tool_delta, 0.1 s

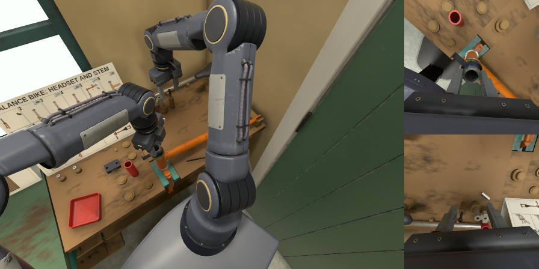R -131 551 568, 0 100 0, -74 0 -68, 58. L -153 555 313, 0 100 0, 25 0 97, 33. Base. Camera 1513, 0 84 55, 100 0 0

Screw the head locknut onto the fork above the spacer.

R500500500 L502501501500500549490 B500500500
